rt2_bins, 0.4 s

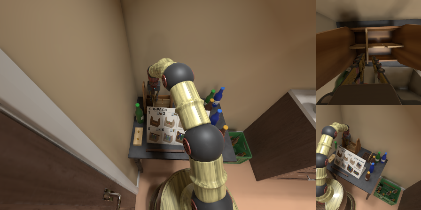R 746 82 923, 0 0 -100, -20 -98 0, 24. Base. Camera 56 180 1763, 59 -11 -80, -18 -98 0

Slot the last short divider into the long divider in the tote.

0 90 84 158 127 128 128 201 128 128 128
